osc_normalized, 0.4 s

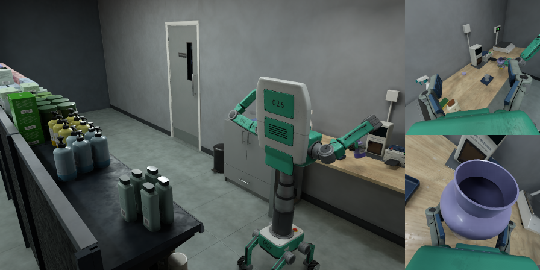R 636 -192 156, 88 -11 -46, 8 -92 38, 84. L 393 393 560, 75 -65 -14, -64 -76 8, 116. Base. Camera -1678 -1293 1109, 54 77 -34, 82 -58 -1

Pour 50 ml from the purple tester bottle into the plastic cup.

[0.210, 0.349, -0.064, -0.415, -0.037, 0.046, -0.27, 0.000, 0.002, -0.001, 0.000, 0.000, 0.000, -1.00, 0.000, 0.000, 0.000]
